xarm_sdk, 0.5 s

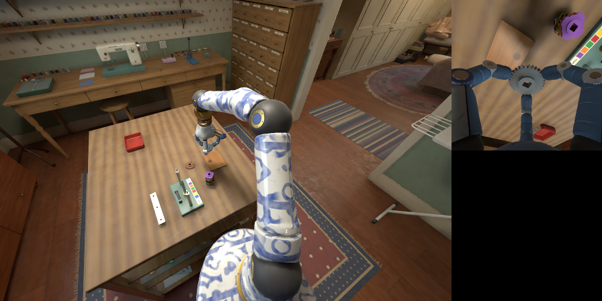R 594 51 145, 0 0 -100, -21 98 0, 48, tips 0 -32 134, 28 16 133, -28 16 133. Base. Camera 18 128 721, 67 -19 -72, -28 -96 0
arm.set_servo_cartesian([594.3, 50.7, 145.2, -179.9, 0.2, -168.1])
arm.set_gripper_position(286)
arm.move_thumb(0.0, -31.8, 133.8)
arm.move_index(27.5, 16.1, 133.0)
arm.move_middle(-28.0, 15.8, 133.2)
base.move(0.0, 0.0, 0.0)

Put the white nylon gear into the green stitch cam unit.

arm.set_servo_cartesian([523.8, 120.7, 152.2, -179.8, 0.0, -167.1])
arm.set_gripper_position(198)
arm.move_thumb(0.0, -28.4, 132.4)
arm.move_index(23.7, 13.7, 131.7)
arm.move_middle(-24.4, 12.8, 131.6)
base.move(-0.1, 0.1, 0.0)
